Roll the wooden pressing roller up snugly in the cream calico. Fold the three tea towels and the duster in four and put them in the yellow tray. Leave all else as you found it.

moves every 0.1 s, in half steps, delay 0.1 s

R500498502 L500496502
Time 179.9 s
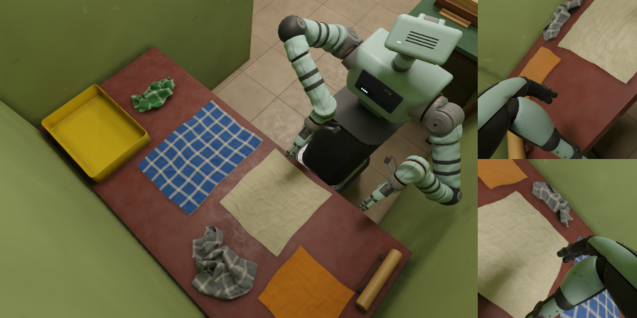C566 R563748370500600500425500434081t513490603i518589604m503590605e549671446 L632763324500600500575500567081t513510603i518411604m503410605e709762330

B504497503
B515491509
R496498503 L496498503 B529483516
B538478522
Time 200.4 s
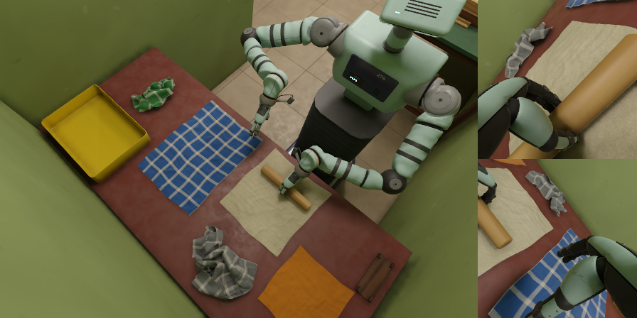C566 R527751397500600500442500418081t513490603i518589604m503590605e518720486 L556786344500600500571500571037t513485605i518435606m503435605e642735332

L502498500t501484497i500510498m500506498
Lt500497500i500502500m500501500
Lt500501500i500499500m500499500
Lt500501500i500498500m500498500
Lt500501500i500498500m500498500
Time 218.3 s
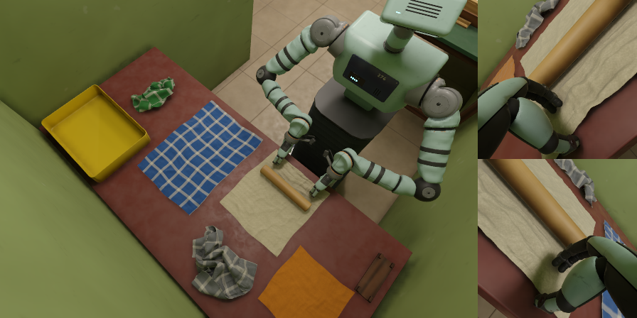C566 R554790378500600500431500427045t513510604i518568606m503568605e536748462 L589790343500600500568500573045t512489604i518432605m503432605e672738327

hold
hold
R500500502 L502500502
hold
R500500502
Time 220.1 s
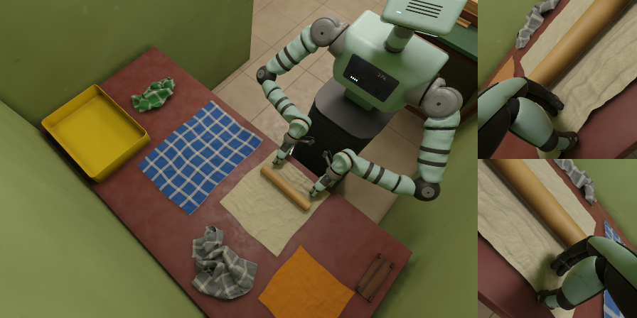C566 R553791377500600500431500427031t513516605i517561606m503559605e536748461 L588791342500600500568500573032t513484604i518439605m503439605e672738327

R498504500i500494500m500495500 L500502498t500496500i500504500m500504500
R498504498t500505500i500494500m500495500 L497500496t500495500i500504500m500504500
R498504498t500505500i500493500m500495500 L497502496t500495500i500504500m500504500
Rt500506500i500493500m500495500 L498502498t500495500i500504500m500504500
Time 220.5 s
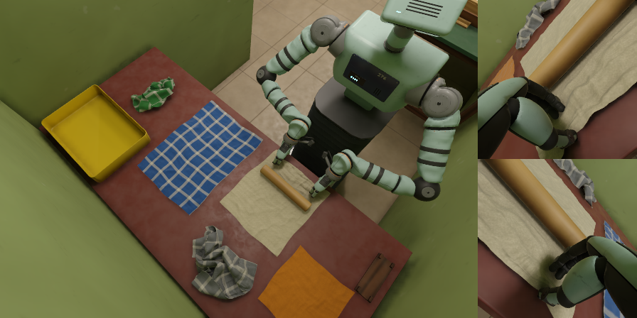C566 R552791376500600500431499427023t513520605i517556606m503554605e535748461 L588791341500600500568500573026t513482605i518443605m503444605e672738327

R500504500t500506499i500493499m500495500 L498502498i500504500m500504500
R500504500t500506500i500492499m500495500 L498502498t500494499i500505500m500504500
R498504500t500505500i500493500m500495500 L498502498t500493499i500505500m500504500
R498502498t500504500m500495500 L498502498t500494500i500505500m500504500
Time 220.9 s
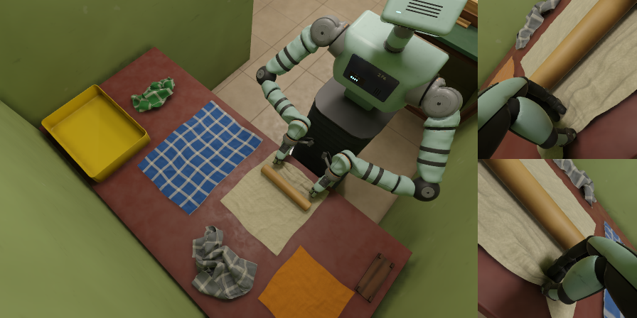C566 R552791376500600500431500427008t513527605i517548606m503547605e535748461 L587791341500600500568500573017t513477604i518448605m503449605e671738327

Rt500506500i500494500m500495500 L500502498t500496500i500505500m500504500
R500504500t500505500i500493499m500495500 L500502500t500496500i500505500m500504500
Rt500505500i501493498m500495500 Lt500495500i500505500m500504500
Rt500506500m500494500 Lt500495500i500505500m500505500
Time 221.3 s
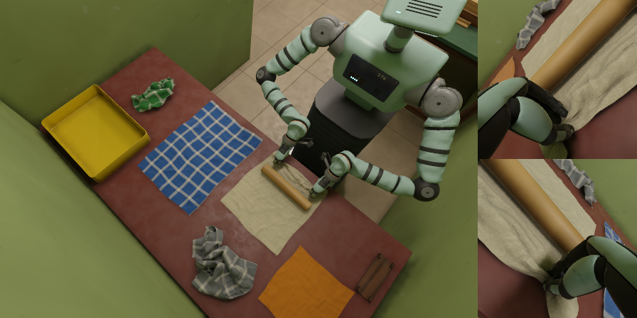C566 R551791375500600500432500427000t513531605i518543606m503543606e535748460 L587791340500600500568500573009t513474605i518452605m503453605e671738326

R500504502t500510497i499493497m500496498 Lt500495500i500505500m500505500
Rt502525489i497484492m501491495 Lt500494500i500506499m500505500
R501504504t505538479i495475486m502487492 Lt500493499i500506498m500505500
Rt506540476i495473483m502487492 Lt500492499m500505500
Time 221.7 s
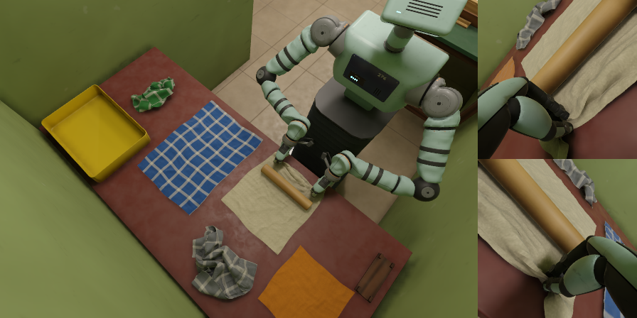C566 R552791375500600500432500427000t513532605i518542605m503538604e535748460 L587791340500600500568500573000t513471605i518458605m503459606e671738326

Ri495473484 Lt500493499i500502499m500502500
Lt502482493i499509496m501504497
Lt504469485i497517491m501509494
Lt505461476i496524486m501513491
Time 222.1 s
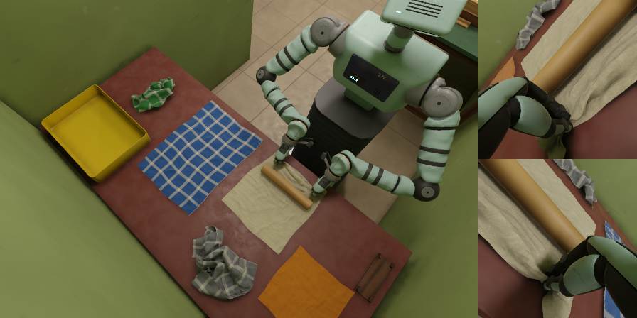C566 R552791375500600500432500427000t513532605i519541605m504537604e535748460 L587791340500600500568500573000t513469605i519459605m504460605e671738326

Lt505461477m501513492
hold
hold
Rt505539477 Lt506468480m501511494
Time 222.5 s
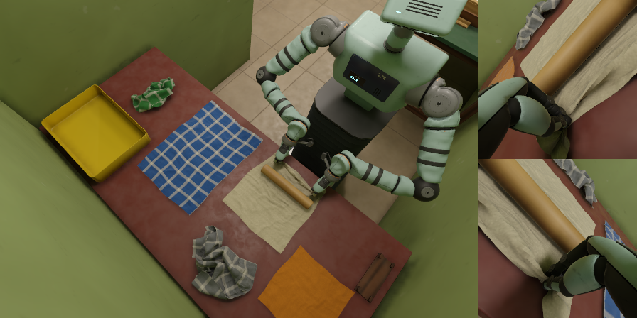C566 R552791375500600500432500427000t513532605i519541605m504537604e535748460 L587791340500600500568500573000t512462603i517464603m503462604e671738327

hold
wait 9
R500496500 L500496500
R498492500 L500492500
R498486498 L498486498500502500500
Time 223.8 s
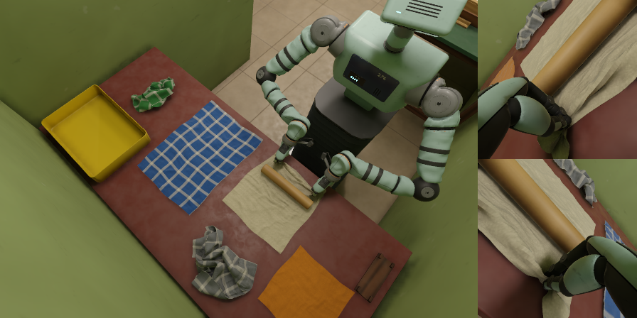C566 R551791375500600500432500427000t513533605i519541605m504537604e535748460 L587791340500600500568500573000t512462603i518464603m504462604e671738326

R500480498 L498482498
R500478498 L498480498
R497480496 L498480498
R495482495 L497482496
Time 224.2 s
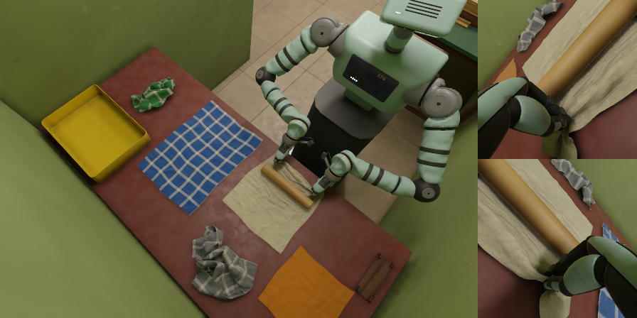C566 R551787375500600500431500427000t513533605i519541605m504537604e535747460 L586788339500600500569500572000t512462603i518464603m504462604e671737326

R495482495 L495484495
R495482495 L495484495
R495482495 L495484497
R493482495 L493484497
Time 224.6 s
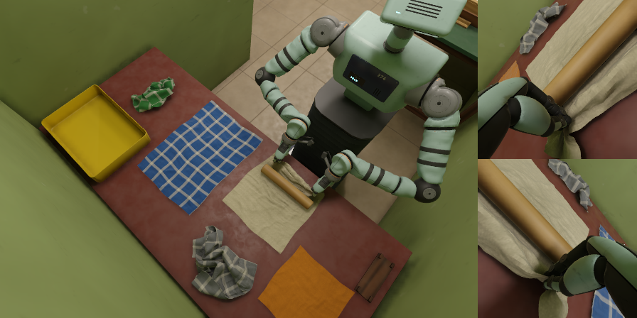C566 R550784373500600500431500427000t513533605i519541605m504537604e534746458 L585785338500600500569500572000t512462603i518464603m504462604e670735325

R493482493 L493484495
R492484491 L495486493
R492486491 L493486493
R490486492 L493486493
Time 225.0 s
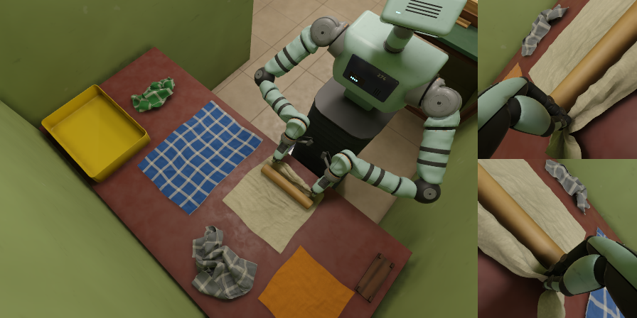C566 R548780371500600500431500427000t513533605i519541605m504537604e533745456 L583781336500600500569500573000t512462603i518464603m504462604e668734324

R490486492 L492488491
R490486492 L492488491
R490488492e490488490 L490488492
R490490490e492488489 L490488492
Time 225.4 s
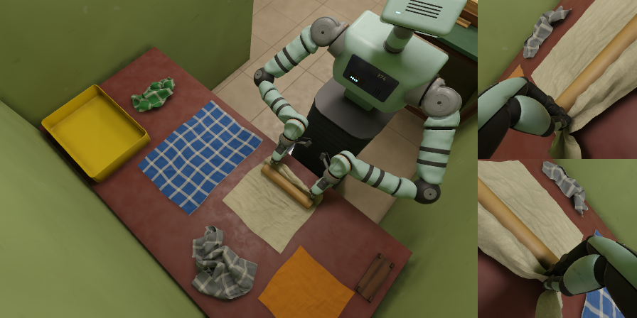C566 R546778369500600500431500427000t513533605i519541605m504537604e532744455 L582779335500600500569500572000t512462603i518464603m504462604e667732323

R490490490e496490490 L490490492
R492490491e497492492 L493492493
R495492495 L495494495
R498496498
